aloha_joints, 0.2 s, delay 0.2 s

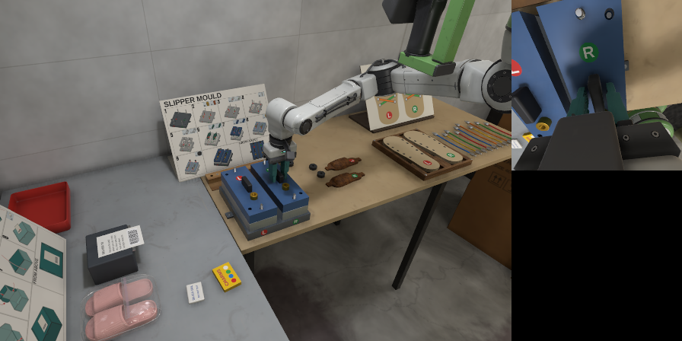R joints 3 75 -104 104 71 -81 102, 704 356 81, 0 0 -100, 4 -100 0, 31. Torso joints 488. Base. Camera -56 762 717, 75 -32 -58, -39 -92 1
[0.048, 1.301, -1.815, 1.808, 1.247, -1.407, 1.776, 0.33, 0.488, 0.000, 0.000, 0.000]

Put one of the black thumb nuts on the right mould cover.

[0.051, 1.312, -1.800, 1.823, 1.260, -1.424, 1.781, 0.34, 0.488, 0.000, 0.000, 0.000]
